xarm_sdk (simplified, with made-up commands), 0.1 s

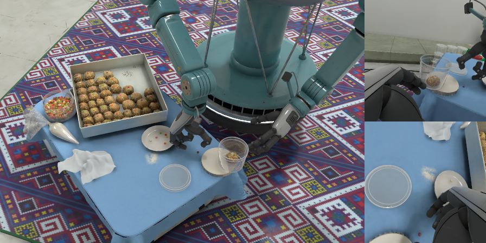R 430 -103 39, 3 50 -87, -6 -87 -50, 33, tips 16 14 110, 15 81 114, 6 43 74. L 330 49 39, 6 -77 -64, -100 -9 0, 92, tips 15 7 124, 21 -100 125, 4 -100 125. Camera 1102 39 851, -67 -18 -72, -28 96 2
right.set_servo_cartesian([430.1, -103.4, 38.8, -150.2, -0.1, -3.8])
right.set_gripper_position(289)
right.move_thumb(16.3, 14.4, 110.1)
right.move_index(15.4, 80.7, 113.8)
right.move_middle(5.9, 43.5, 73.9)
left.set_servo_cartesian([329.7, 48.8, 39.0, 179.8, -50.2, -84.9])
left.set_gripper_position(816)
left.move_thumb(14.8, 6.7, 124.1)
left.move_index(21.3, -100.3, 125.1)
left.move_middle(3.8, -100.4, 125.4)

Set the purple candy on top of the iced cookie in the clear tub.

right.set_servo_cartesian([430.0, -106.6, 41.8, -150.1, 0.0, -3.8])
right.set_gripper_position(174)
right.move_thumb(17.3, 25.4, 106.1)
right.move_index(17.3, 70.7, 107.8)
right.move_middle(5.9, 43.4, 73.7)
left.set_servo_cartesian([347.8, 76.1, 39.0, 179.8, -50.2, -86.9])
left.set_gripper_position(818)
left.move_thumb(14.9, 7.5, 124.1)
left.move_middle(3.8, -100.6, 125.4)
